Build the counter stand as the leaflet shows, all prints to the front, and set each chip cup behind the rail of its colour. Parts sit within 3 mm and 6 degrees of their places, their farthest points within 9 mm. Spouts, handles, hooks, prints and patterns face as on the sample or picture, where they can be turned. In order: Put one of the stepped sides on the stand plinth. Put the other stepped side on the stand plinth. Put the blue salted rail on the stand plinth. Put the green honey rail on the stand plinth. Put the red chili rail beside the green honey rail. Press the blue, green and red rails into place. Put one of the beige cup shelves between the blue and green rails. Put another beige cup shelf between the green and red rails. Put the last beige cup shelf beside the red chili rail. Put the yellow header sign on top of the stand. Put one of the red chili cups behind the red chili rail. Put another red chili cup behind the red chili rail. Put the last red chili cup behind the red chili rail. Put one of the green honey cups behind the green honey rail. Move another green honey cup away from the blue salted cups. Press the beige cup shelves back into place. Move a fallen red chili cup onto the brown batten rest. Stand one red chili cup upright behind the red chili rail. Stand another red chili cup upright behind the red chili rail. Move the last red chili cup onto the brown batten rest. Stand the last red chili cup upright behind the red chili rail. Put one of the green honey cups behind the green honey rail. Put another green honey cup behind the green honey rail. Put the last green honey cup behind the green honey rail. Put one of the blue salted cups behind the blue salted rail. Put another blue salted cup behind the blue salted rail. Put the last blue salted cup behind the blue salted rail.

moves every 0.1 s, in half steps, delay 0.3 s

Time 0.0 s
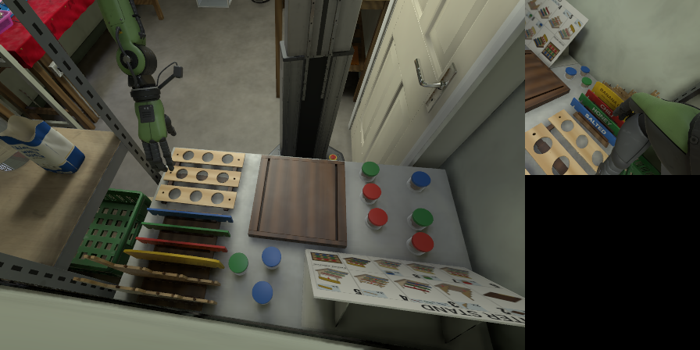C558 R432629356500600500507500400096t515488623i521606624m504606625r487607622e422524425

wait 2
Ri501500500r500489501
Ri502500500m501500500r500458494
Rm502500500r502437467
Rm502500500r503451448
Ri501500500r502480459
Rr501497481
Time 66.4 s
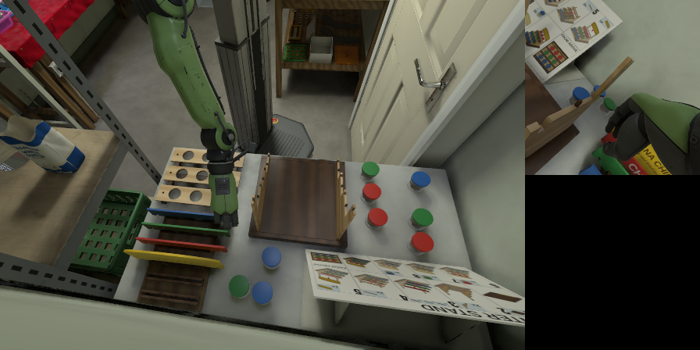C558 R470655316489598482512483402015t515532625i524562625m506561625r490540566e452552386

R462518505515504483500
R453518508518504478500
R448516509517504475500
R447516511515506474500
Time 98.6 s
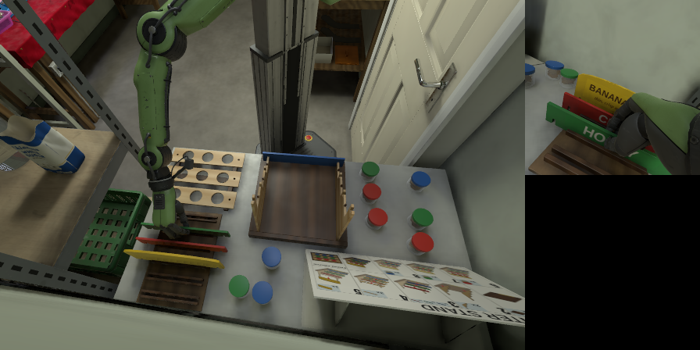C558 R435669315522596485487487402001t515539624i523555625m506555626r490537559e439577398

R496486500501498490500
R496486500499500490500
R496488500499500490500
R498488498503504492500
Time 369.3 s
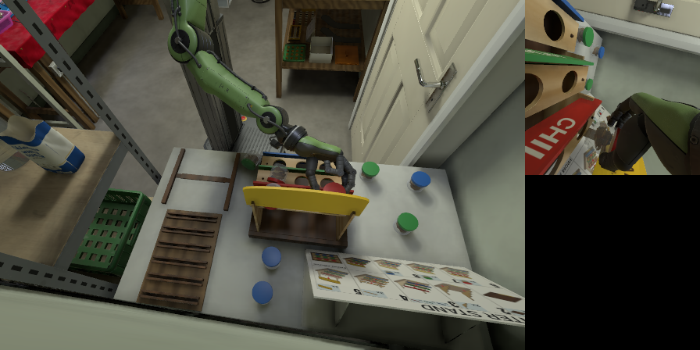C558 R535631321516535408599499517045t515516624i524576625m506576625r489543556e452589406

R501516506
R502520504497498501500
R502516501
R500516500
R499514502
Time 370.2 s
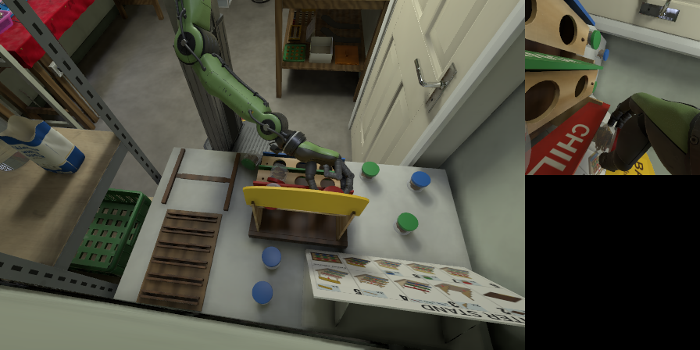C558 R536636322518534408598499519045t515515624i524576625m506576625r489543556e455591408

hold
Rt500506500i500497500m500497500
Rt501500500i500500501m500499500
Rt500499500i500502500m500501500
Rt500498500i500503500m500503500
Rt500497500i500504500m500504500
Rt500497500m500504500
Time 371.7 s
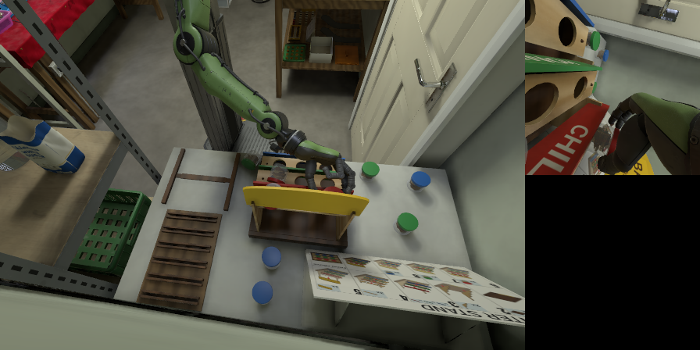C558 R536635323518535408598500519056t515511624i524582626m506582625r490540564e453591408

R493478519506500499500
R490480515513500491500
R482482510517498485500
R474482507520498484500
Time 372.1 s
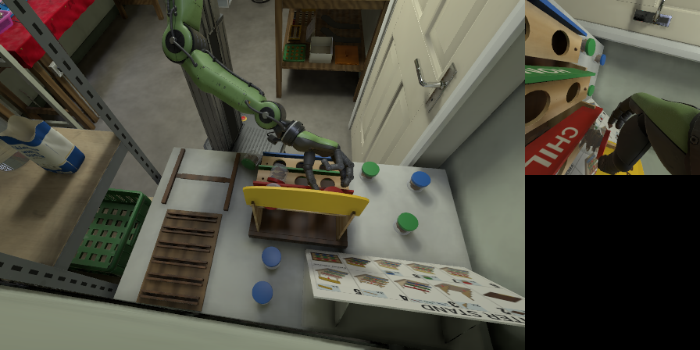C558 R534631327518538409598500520056t515511624i524582626m506582625r490540566e447589407

R468480505523498486500
R463482505525498487500
R460482503527498491500
R458484502528498494500
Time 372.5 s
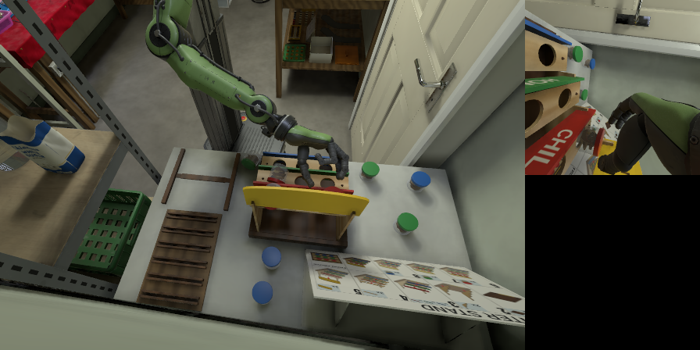C558 R530627329523548415597487520056t515511624i524582626m506582625r490540566e438582403

R458484502527498498500
R458486502528498501500
R460488500528498504500
R460492500530498505500
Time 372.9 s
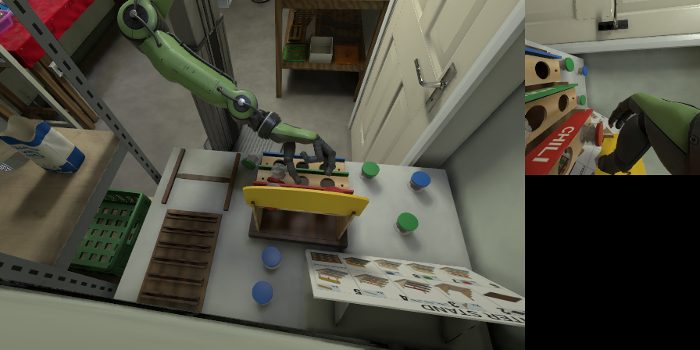C558 R522625330527562427596479518056t515511624i524582626m506582625r490540566e430568397

R458494499533498507500
R454498497534500510500
R449504494534506510500
R442514486533514507500
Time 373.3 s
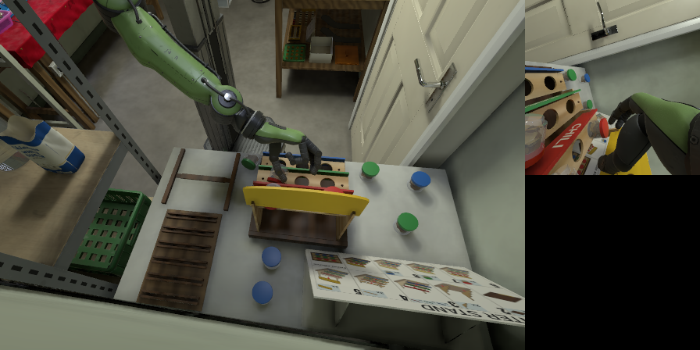C558 R513623330526577442597479515056t515511624i524582626m506582625r490540566e429552391

R441520481528520501500
R450524477517524492500
R465524480508524488500
R481518485505518489500
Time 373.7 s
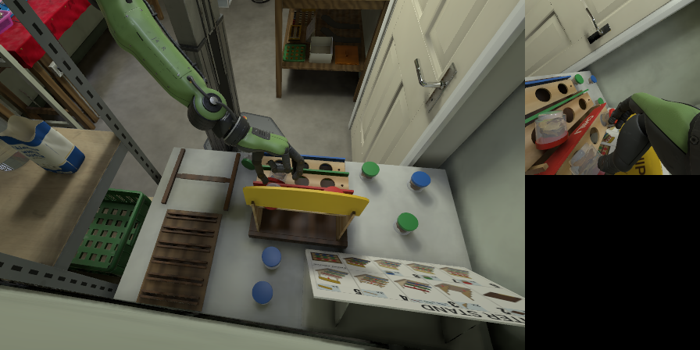C558 R501626328518590460598481503056t515511624i524582626m506582625r490540566e430544388

R493510493502510494500
hold
R503500499
hold
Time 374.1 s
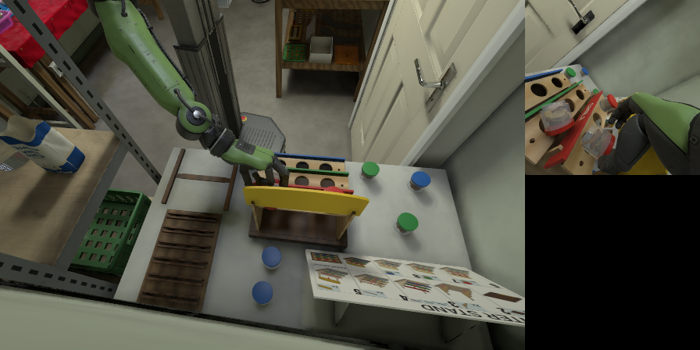C558 R496630325520590462596474489056t515511624i524582626m506582625r490540566e427551391

hold
R503504499497502498500
R504510498493504496500
R505516496492506495500
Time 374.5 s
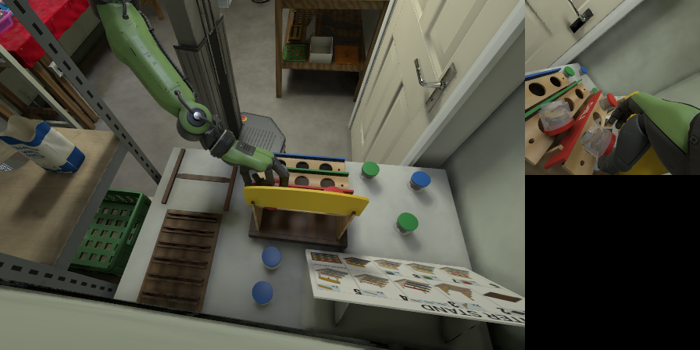C558 R496630325520590461596474489056t515511624i524582626m506582625r490540566e427551391

R504518493489506495500
R504518493491506496500
R504516493492504495500
R503514495493504496500
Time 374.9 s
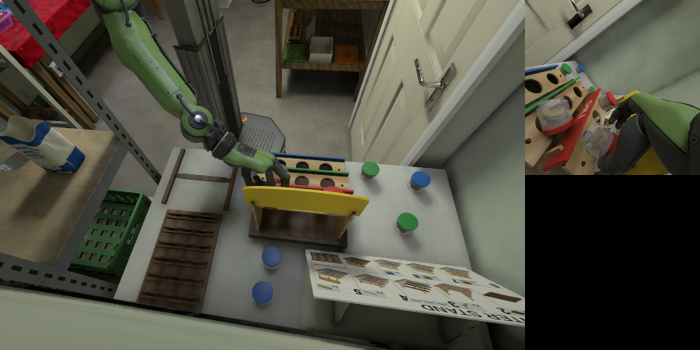C558 R497633324521587455595470487056t515511624i524582626m506582625r490540566e426557393

R503512495495504497500
hold
hold
hold
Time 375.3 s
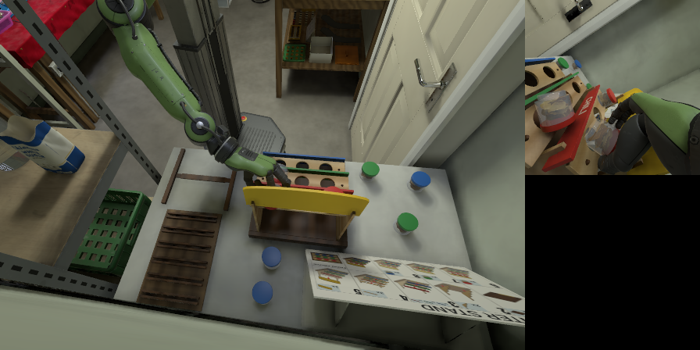C558 R498636322522584451593467486056t515511624i524582626m506582625r490540566e427564396

Rt500505500i500495500m500495500
hold
Rt500505500i500495500m500495500
Rt500504500i500494500m500495500
Rt500501500i500499500m500499500
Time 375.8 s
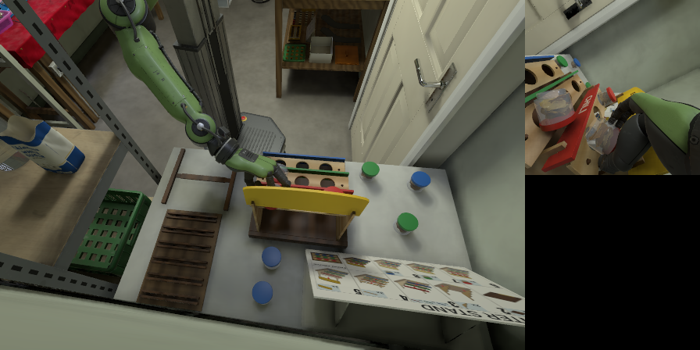C558 R498636322522584450593467485049t515515624i524578626m506578625r490540566e427564396

Rt500505499i499497499m500498499
Rt501510499i499495499m500496499r500500497
Rt501512499i499494499m500495499
R499498502r500500497
R500494504502498501500t501512498i500493499m500494498r500500497
R501490506503498502500
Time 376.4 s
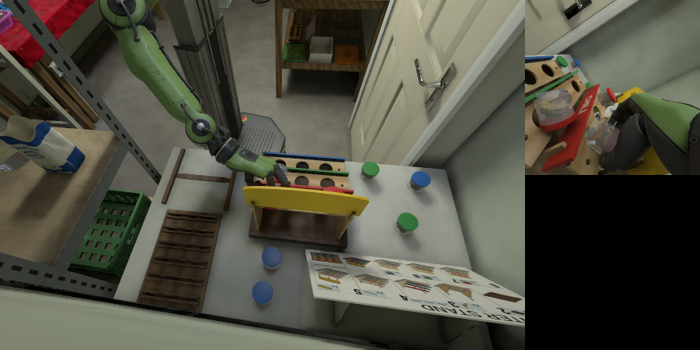C558 R498636322522584450593467485046t515516624i524577625m506577625r490540564e427564396

R501486506505496503500m500494499r500500497
R500484507505496503500
R500484507505496503500r500501497
R501486506505498503500
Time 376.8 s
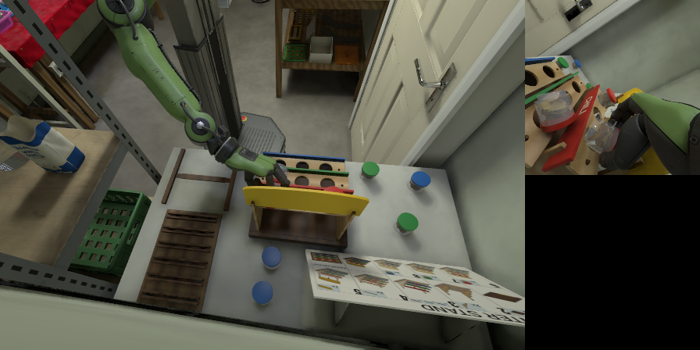C558 R498635323522585452594468486045t515516624i524576625m506576625r490540560e427561395

R501488506505498503500
R500490504503498502500r500501499
hold
hold
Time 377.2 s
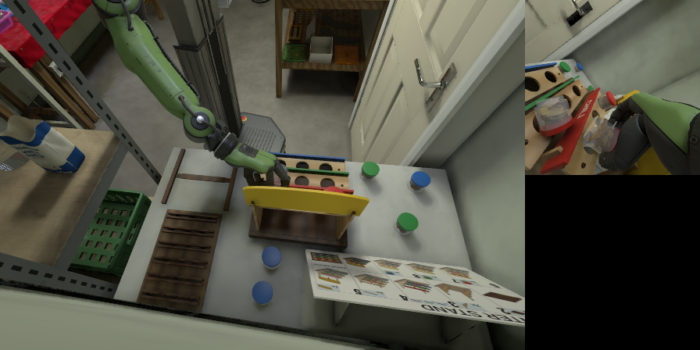C558 R498632324521587456595471487045t515516624i524576625m506576625r490541557e427556393

Rr500501499
hold
hold
R503496502499496502500
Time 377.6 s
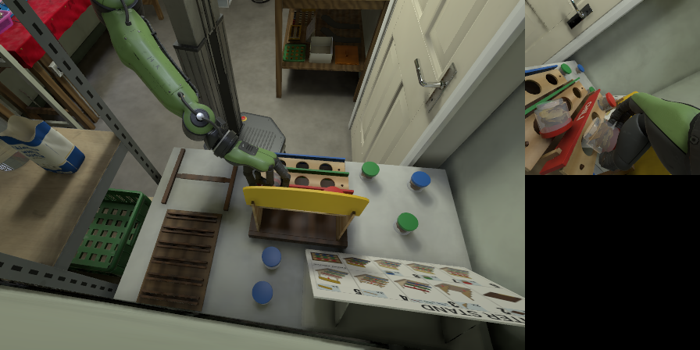C558 R498631324520588457595472487045t515516624i524576625m506576625r490543556e427555393

R507492504496490502500
R512488508493484503500
R515488510492480502500
R518486509487478501500
R521486509483476501500
R521486509478476500500
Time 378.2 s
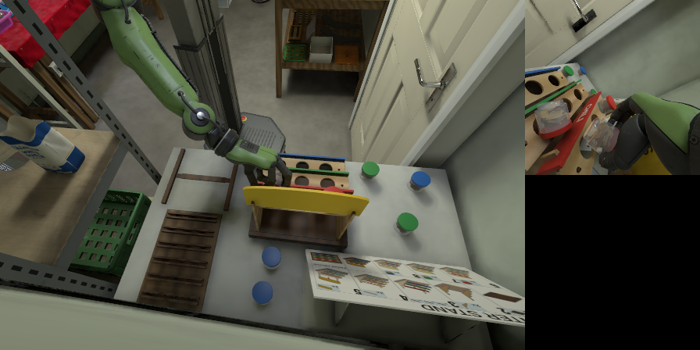C558 R500630325523587455596473496045t515516624i524576625m506576625r490543556e427553392

R520490506475478498500
R519494503473480497500
R519498503472482496500
R519500500469484497500
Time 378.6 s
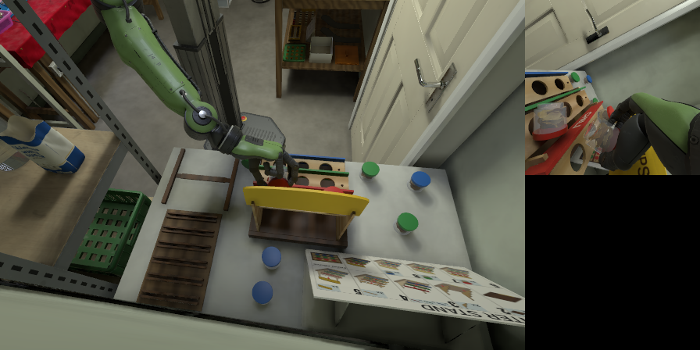C558 R504627327530581449595474516045t515516624i524576625m506576625r490543556e428555392

R520500499468486494500
R518502498468488494500
R517504499468488494500
R517506499468490494500
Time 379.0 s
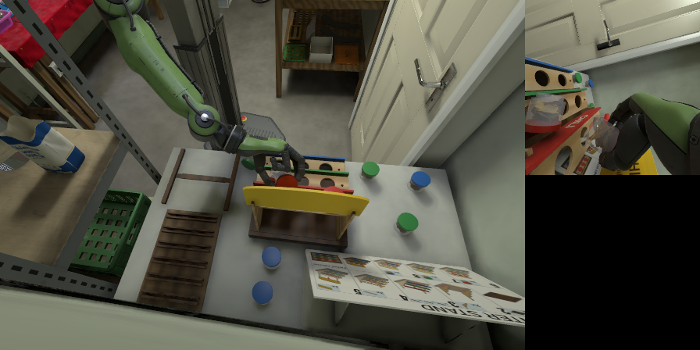C558 R509626326539568438592477533045t515516624i524576625m506576625r490543556e428561394

R516506498468492494500
R516508498468492494500
R514510497468494494500
R512512496468496494500
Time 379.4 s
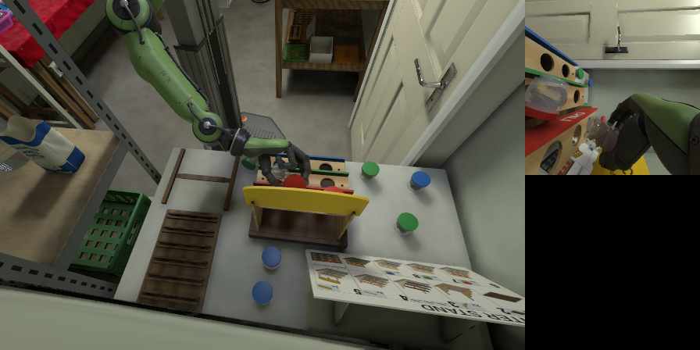C558 R513626326548550428587482545045t515516624i524576625m506576625r490543556e430570398

R510514495471498493500
R509514497471500493500
R507516497472500496500
R507516497472500496500
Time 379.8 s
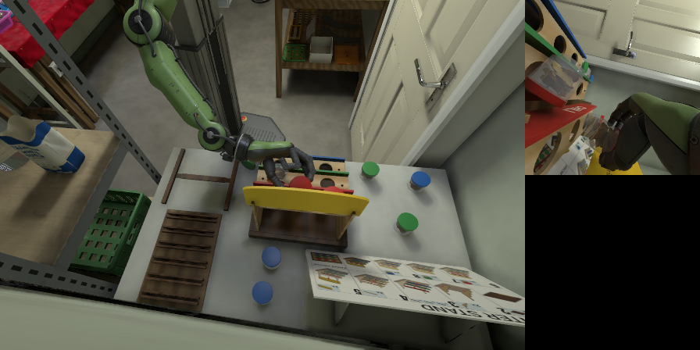C558 R516628324553531421585489552045t515516624i524576625m506576625r490543556e435578401

R505516496476502496500
R502512497481502497500
R501506498486502500500
R500504500493502500500
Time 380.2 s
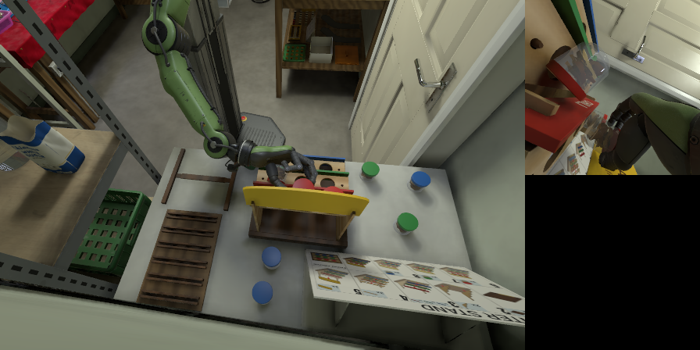C558 R517630324554512416584497554045t515516624i524576625m506576625r490543556e442585404

hold
hold
hold
hold
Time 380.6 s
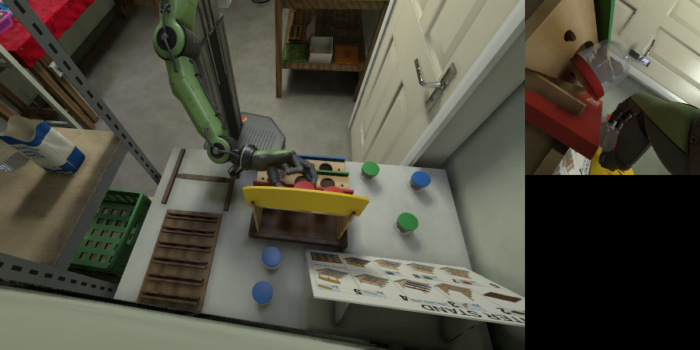C558 R517631323553505415585501553045t515516624i524576625m506576625r490543556e444587405

R502502501502502501500
R502506501
R501510503502504501500
R501512503502504501500
R502512501500504500500
R502510501
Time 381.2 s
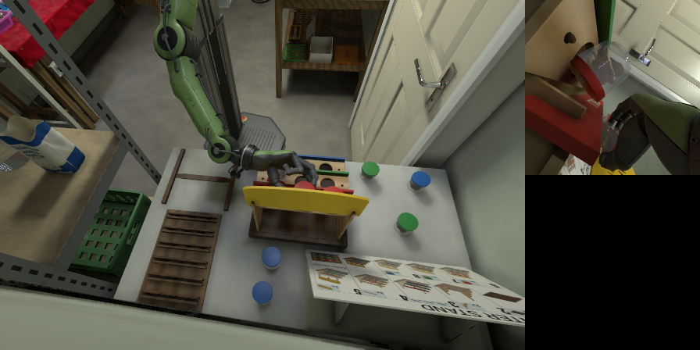C558 R517632323552506415586500552045t515516624i524576625m506576625r490543556e445587405

R501510503498504499500
R499508502
hold
R500502500
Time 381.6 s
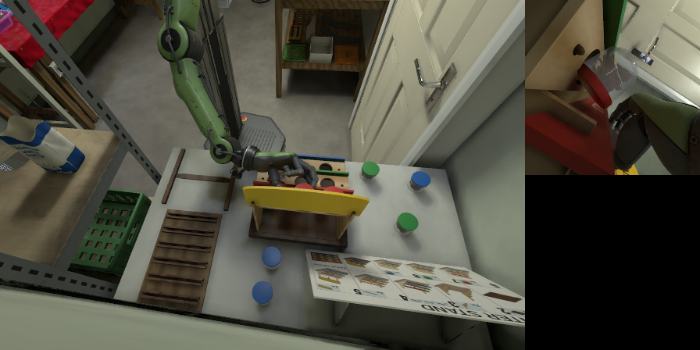C558 R518635323550506413587500550045t515516624i524576625m506576625r490543556e447588406

hold
hold
hold
Rt500506499i500497499m500497499
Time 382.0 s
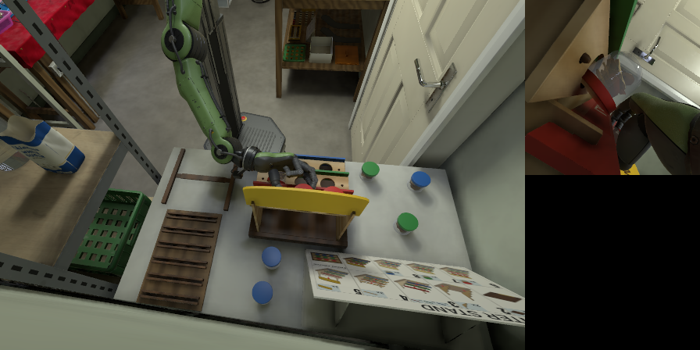C558 R517636324549505413587500549045t515516624i524576625m506576625r490543556e448588407

Rt500501500i500500501m500499500
Rt500499500i500502500m500502500
Rt500498500i500503500m500503500
Rt500496500i500504500m500504500
Rt500496500i500504500m500504500
Rr500499502
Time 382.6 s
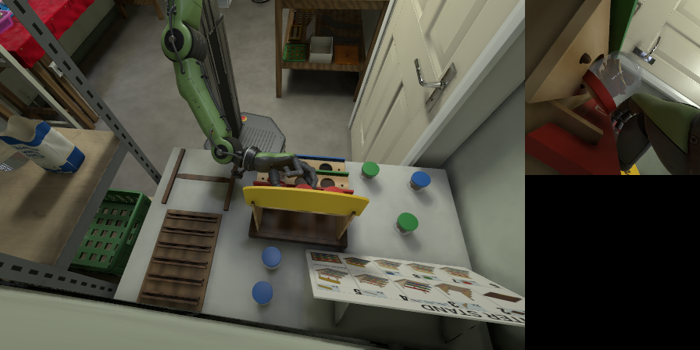C558 R517636324548505413587500549049t515514624i524578626m506578625r490543556e448589407

Rt500499500r500499505
R499498502500498500500r500497506
R496492507500494500500r500498506
R491484511501490503500i499500500r500499505
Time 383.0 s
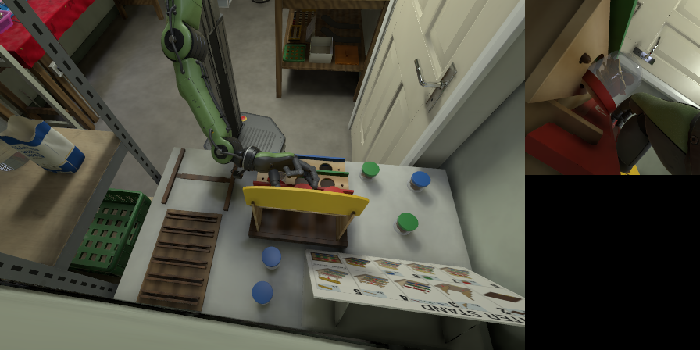C558 R517636324548505413587500549057t515511624i524582626m506582625r490542558e448588407

R489478514501486503500t500501500
R487478516505484503500r500500502
R489480514509488504500
R493486510513492506500
